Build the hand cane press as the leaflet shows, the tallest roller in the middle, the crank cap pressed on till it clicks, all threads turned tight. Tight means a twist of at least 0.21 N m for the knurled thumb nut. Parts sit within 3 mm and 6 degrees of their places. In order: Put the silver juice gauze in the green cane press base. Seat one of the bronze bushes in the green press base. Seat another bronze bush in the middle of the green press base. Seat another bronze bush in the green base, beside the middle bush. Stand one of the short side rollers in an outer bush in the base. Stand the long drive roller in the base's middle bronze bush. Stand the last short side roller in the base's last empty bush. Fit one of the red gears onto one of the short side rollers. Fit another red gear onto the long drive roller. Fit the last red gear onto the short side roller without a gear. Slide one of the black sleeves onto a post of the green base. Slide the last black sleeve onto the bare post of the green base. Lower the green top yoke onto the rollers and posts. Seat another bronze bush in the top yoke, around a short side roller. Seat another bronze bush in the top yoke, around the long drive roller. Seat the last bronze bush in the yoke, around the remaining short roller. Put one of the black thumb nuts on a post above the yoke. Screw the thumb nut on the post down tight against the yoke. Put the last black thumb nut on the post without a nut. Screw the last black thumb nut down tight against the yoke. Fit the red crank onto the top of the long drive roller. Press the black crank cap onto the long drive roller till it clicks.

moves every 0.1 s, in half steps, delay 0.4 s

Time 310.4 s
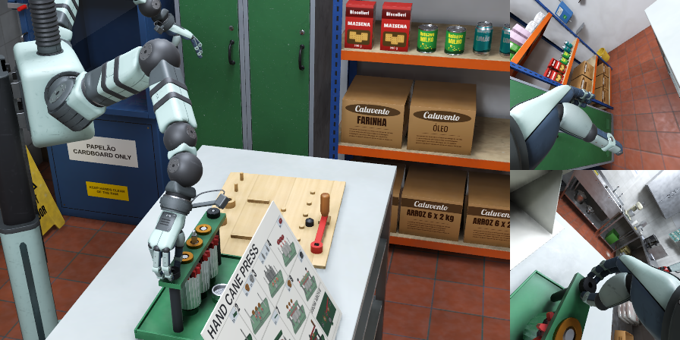C528 R449710547501600496446498416022t512522604i520557605m505557605r491537547e440630633 L437690812499600500407499464080t513510603i518411604m503411605r489410602e351628822

R497502500502576499500
R497502500502536499500t505520494m499490496
hold
hold
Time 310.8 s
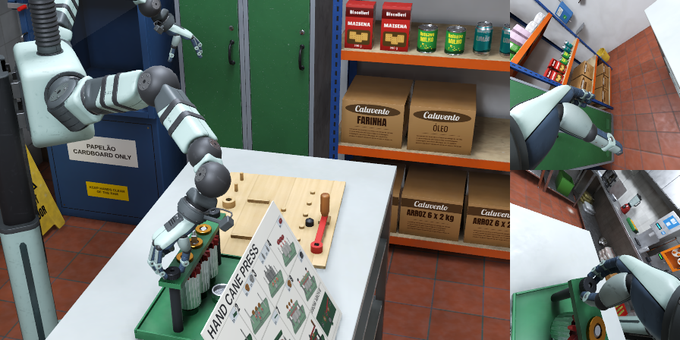C528 R449710547499600496403498474022t511522604i520557605m505557605r491537547e440641622 L436690812499600500407500464080t513510603i518411604m503411605r489410602e351628822

R497502500503500500500
R497502500
hold
R496500498t501510498i499495499m500496499
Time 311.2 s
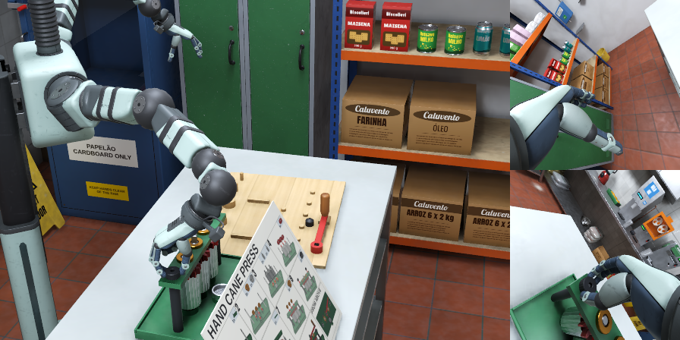C528 R449710547499600496400499499022t513522604i520557605m504556604r491537547e437651614 L436690812499600500407500464080t513510603i518411604m503411605r489410602e351628822

R496498498503498498500t500501500i500500501m500500501
R494496499t500499500i500501500m500501500
R494498499503498498500
R497500500502476499500t500500499i500501499m500501499
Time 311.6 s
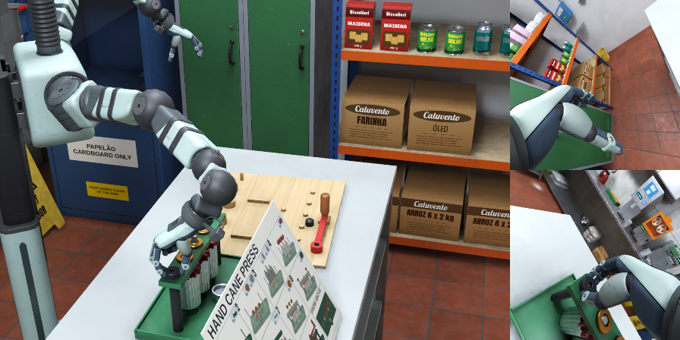C528 R449710547498600497400498499022t513522604i520557605m504556604r491537547e437652613 L436690812499600500407500464080t513510603i518411604m503411605r489410602e351628822

R497498500500434500500t501500500i500502500m500501500
R497496502500404500500t501496500i500505500m500505500
R496494505500392500500t500495500m501506500r500499504
R497496502500390500500m501505500
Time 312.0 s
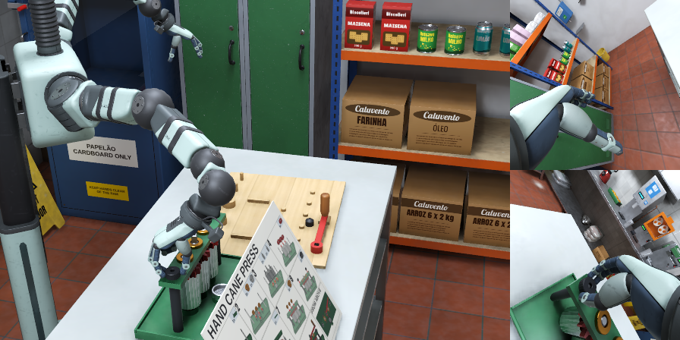C528 R449710546500600498400500497026t513519605i520558605m504557605r491537547e437651613 L437690812499600500407499464080t513510603i518411604m503411605r489410602e351628822

R497498500500388500500t499498500r500499504
R497500500500388500500r500499504e490458533
R497500500499388498500r500499504
R497500500499388498500t500501500r500499504
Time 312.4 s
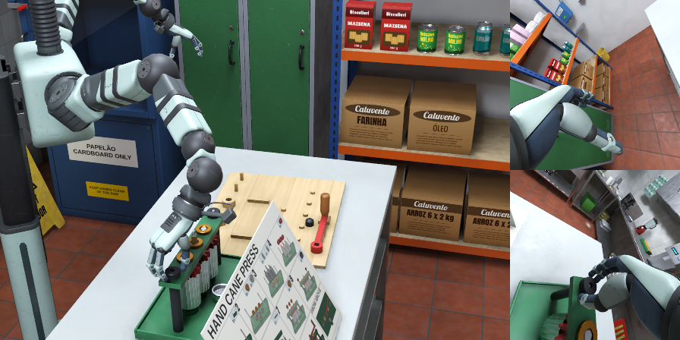C528 R449710547500600499425499433034t513516604i520563605m505563605r491536548e439636625 L437690812499600500407499464080t513510603i518411604m503411605r489410602e351628822

R499500498499388498500e465486461
R499498498499388498500
R499498498500388500500
R498498497500388500500t500503500i500498500m500498500
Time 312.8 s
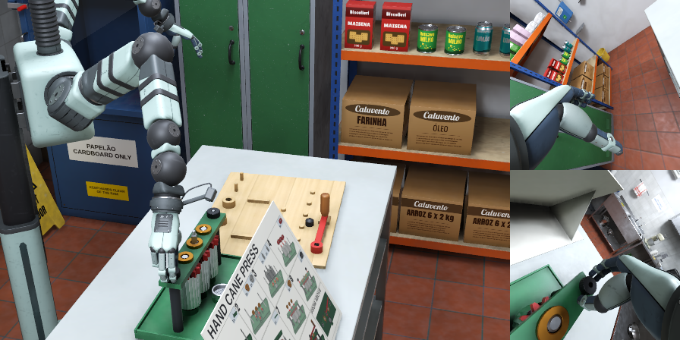C528 R449710547500600499498499400037t513514604i520563605m505564605r492535553e437626632 L437690812499600500407499464080t513510603i518411604m503411605r489410602e351628822

R498500497500388500500t500505500i500496500m500496500
R497502500500408500500
R498502501500452500500t500504500i500496500m500496500
Rt500504500i500496500m500496500
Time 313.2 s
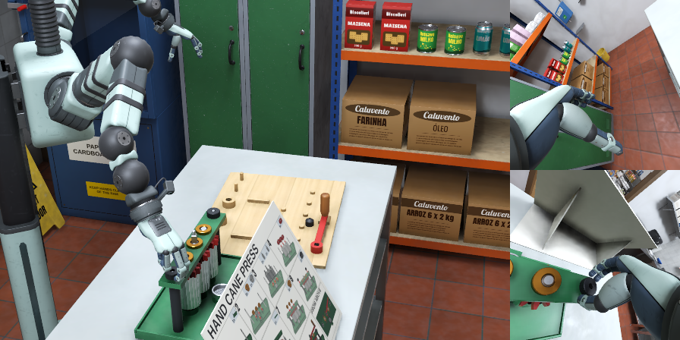C528 R449710546500600499572499431036t513515604i520563605m505564605r492534555e427624620 L436690812499600500407500464080t513510603i518411604m503411605r489410602e351628822

Rt500499500i500496500
R500498503500522500500t500506499i499499500m500499500
R499498498502562499500t502523493i498491498m500492497r500500498
R497498500502596499500t505537483i498484494m499485493
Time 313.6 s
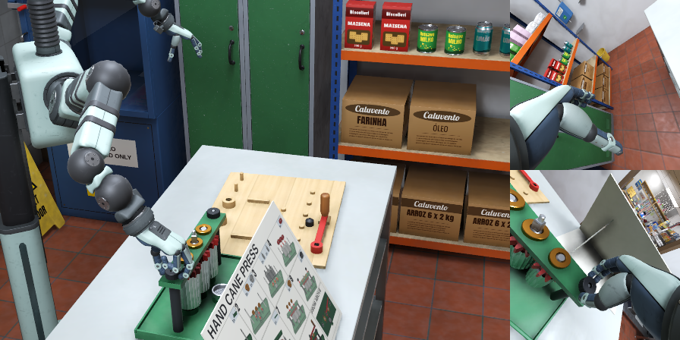C528 R449710546500600499597500475028t513519605i520559605m505560605r492534555e417632605 L436690812499600500407500464080t513510603i518411604m503411605r489410602e351628822

R500498503500610500500t506539481i498482493m499484493r500500498
R500498503498612501500t506536483i498481493r500500498
R500498500500612500500t507532486i497483494m500486495r500500498e562502581
R499498498500614500500t507528489i498486496m501489496r500500498
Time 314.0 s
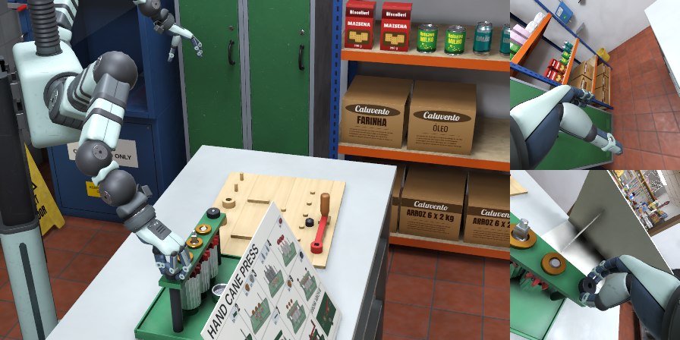C528 R449710546501600500585500448023t511521604i520557605m505556604r492534554e420628610 L436690812499600500407500464080t513510603i518411604m503411605r489410602e351628822

R497498500499614498500t508523492i498489497m501491497r500500498
R499498498497614500500t507518495i498491498m501494498r500500498
R499498498500614500500t506513497i498493498m500496499r500500498
R499498498500614500500t504510498i499495499m500498499r500501498
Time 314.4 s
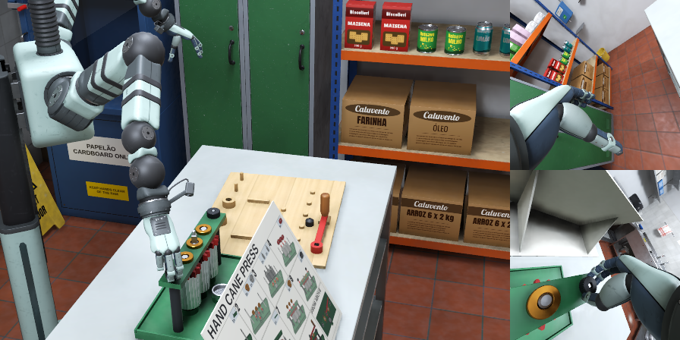C528 R449710546500600500521500402021t509523604i520556605m504555604r492534552e433624627 L437690812499600500407499464080t513510603i518411604m503411605r489410602e351628822

R499498498500614500500t504508498i499496499r500501498
R499498498500612500500t502505499i500498500m500499500r500500499
R498498497499610498500t500501500i500499500m500499500r500499501
R496498498499594498500t500501500i500501500m501500500e479584427
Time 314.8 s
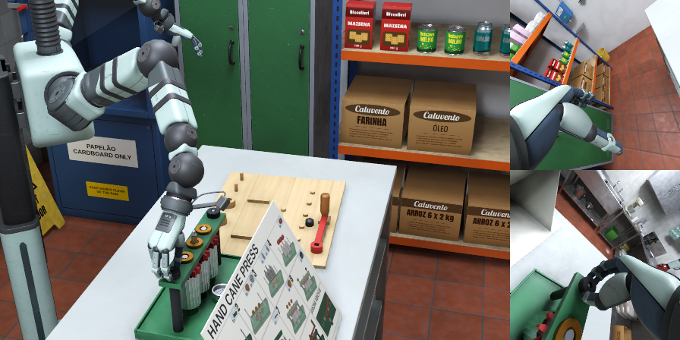C528 R449710547500600499443499418023t512521604i520557605m505556604r492534549e439630631 L436690812499600500407500464080t513510603i518411604m503411605r489410602e351628822

R497496500500554500500t501500500m500500499
R497496500500506500500t502500500i500502500m500501500
R498498501500456500500t502500500i500502500
R498498504500420500500t501496499i500505500m500504500
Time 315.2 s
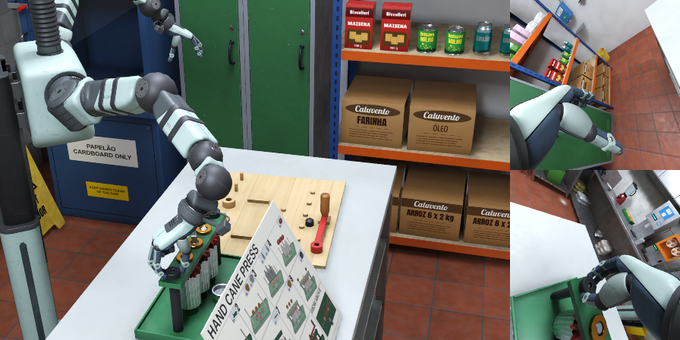C528 R449710546500600498401500484025t511520605i520557606m505557605r492534549e438644618 L437690812499600500407499464080t513510603i518411604m503411605r489410602e350628822

R496496505500400500500t501494499i500505500m500507500r500500503e520426578
R497496502500392500500t501495500i500503500m500507500r500500504
R496498501500390500500t501498501m500503501r500500505
R496500498499388498500t500501501
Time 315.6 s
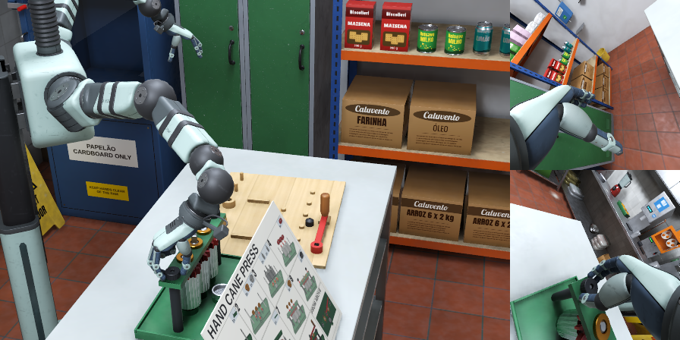C528 R449710546500600498403499476028t512518605i520559605m505558605r492534549e438647616 L437690812499600500407500464080t513510603i518411604m503411605r489410602e351628822

R497500500499388498500m500499500r500500502
R497500500499388498500t500501500m500499500
R497498500500388500500e472480471
R497498500500388500500
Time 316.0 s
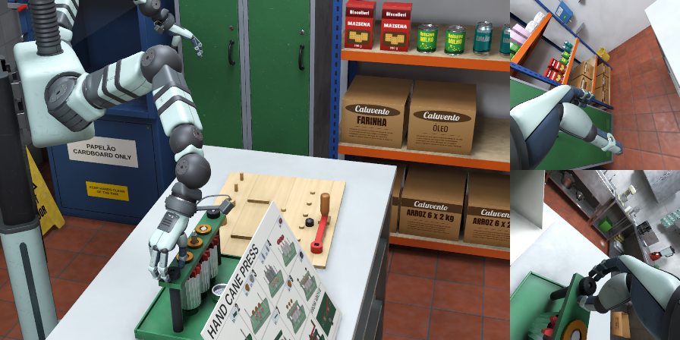C528 R449710547500600499449499414038t513513605i520563605m505565605r492534554e441633631 L437690812499600500407499464080t513510603i518411604m503411605r489410602e351628822

R499498498499388498500
R499500496499388498500t500502500i500498500m500498500
R499500496499388498500t500506500i500495500m500495500
R498500497500392500500i500495500m500495500
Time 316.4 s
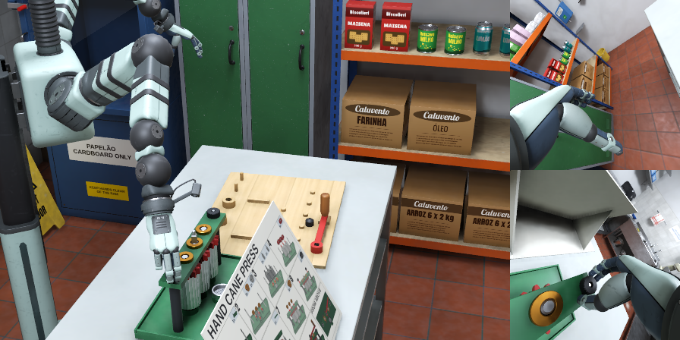C528 R449710547500600499529499404036t513515605i520563605m505564605r492534555e436627631 L436690812499600500407500464080t513510603i518411604m503411605r489410602e351628822

R497502500500428500500t500505500i500494500m500495500
R498502501t500504499i500498499m500499499
R501498504t501515496i499493498m500494498r500500499
R501498504500506500500t502528490i498488496m500489495r500500497
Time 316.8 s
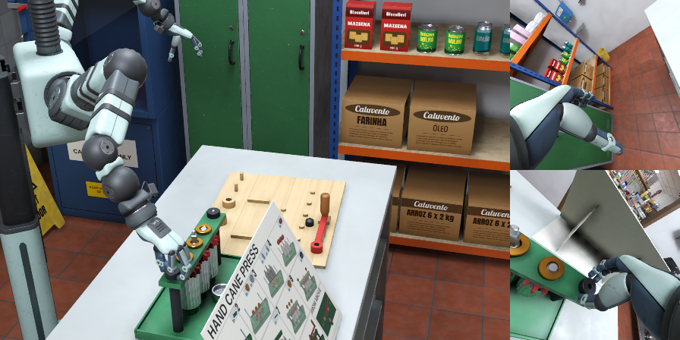C528 R449710546501600499589499455030t513518605i520560605m505561605r492534555e424628613 L436690812499600500407500464080t513510603i518411604m503411605r489410602e351628822

R501498502500542500500t504534485i498484495m499486494
R500498500502582499500t505532486
R498498501500606500500t506532486i498484495m499487495r500500498
R500498500500612500500t505529488i498485496m500489496r500500498
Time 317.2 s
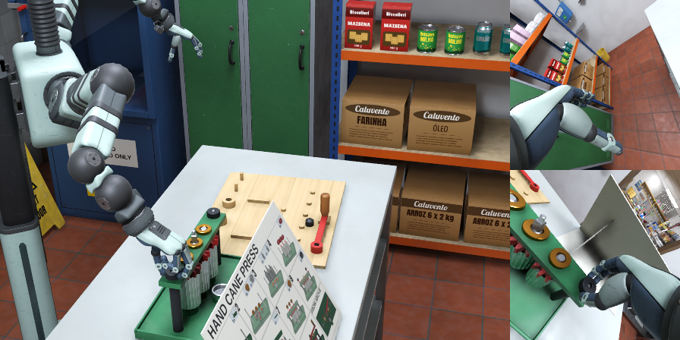C528 R449710546500600499597499475024t512521604i520557605m505557604r492534555e418633605 L437690812499600500407499464080t513510603i518411604m503411605r489410602e351628822

R500498500500614500500t505525491i498487497m501490497r500500498
R497498500500614500500t505521493i498490497m501492497r500500498
R497498500500614500500t505516495i498492498m500494498r500501498e548522556
R499498498500614500500t504512497i499494498m500496499r500501498
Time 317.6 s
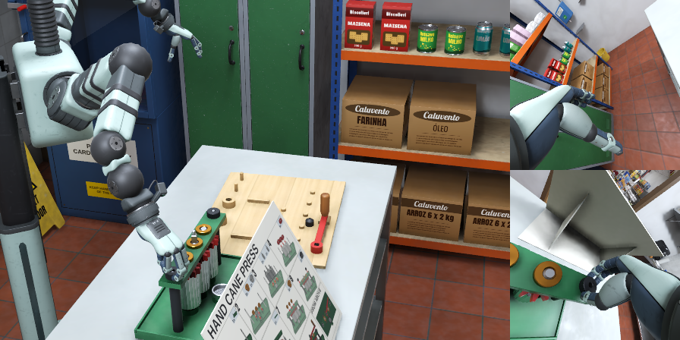C528 R449710546501600500566499425021t511522604i520557605m504556604r492534552e427627617 L436690812499600500407500464080t513510603i518411604m503411605r489410602e351628822

R499498498498614501500t503509498i499495499m500497499r500501498
R497498500498616501500
R497498500497616500500t503511498r500501499
R496498498499614498500t503510498
